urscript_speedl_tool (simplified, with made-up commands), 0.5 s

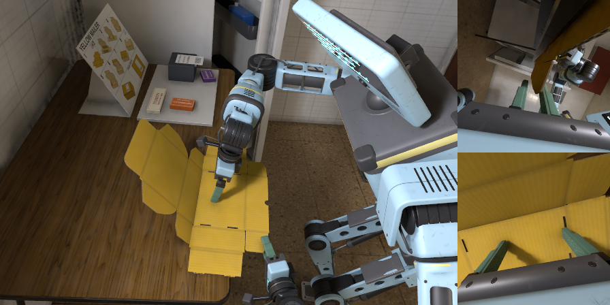R 27 810 790, -21 98 1, 6 0 100, 110. L 165 832 595, -21 4 98, -13 -99 1, 24. Base. Camera 1577, 5 65 76, 100 -8 0

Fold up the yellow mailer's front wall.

right: speedl(in_tool([0.000, 0.000, 0.000, 0.00, 0.00, 0.00]), a=5)
right: rq_move(0)
left: speedl(in_tool([0.003, 0.052, 0.073, 0.21, 0.03, -0.71]), a=5)
left: rq_move(199)
set_base([0.000, 0.000, 0.000])
